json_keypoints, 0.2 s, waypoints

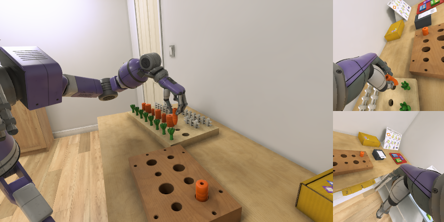R 355 16 282, 0 0 -100, 100 0 0, 96, tips 15 -12 123, 21 106 124, 4 106 125, -13 107 122. L 423 525 156, 0 1 -100, -99 -12 0, 14, tips 15 -32 124, 24 -60 125, 6 -62 125, -10 -41 58. Base. Camera 781 -59 391, -53 78 -32, 84 55 -5
{"right": {"points": [354.8, 16.1, 402.5, 297.0, 15.9, 282.4, 413.0, 15.9, 282.5], "thumb": [14.9, -12.0, 123.1], "index": [21.1, 105.6, 124.2], "middle": [3.9, 106.3, 125.3], "ring": [-12.5, 106.7, 121.6]}, "left": {"points": [423.0, 524.1, 275.6, 406.0, 523.1, 155.6, 439.8, 527.2, 155.6], "thumb": [15.3, -32.0, 123.8], "index": [23.5, -60.3, 125.4], "middle": [6.5, -61.7, 125.3], "ring": [-10.0, -41.2, 57.8]}, "base": [0.0, 0.0, 0.000]}

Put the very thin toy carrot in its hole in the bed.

{"right": {"points": [354.8, 16.0, 402.4, 296.9, 15.9, 282.3, 412.9, 15.9, 282.5]}, "left": {"points": [471.6, 416.1, 261.4, 461.0, 415.5, 141.4, 481.3, 416.9, 141.3], "thumb": [16.3, -44.1, 120.7], "index": [22.5, -54.3, 123.4], "middle": [5.5, -55.6, 122.3], "ring": [-10.0, -42.1, 56.0]}, "base": [-0.1, 0.3, 0.001]}
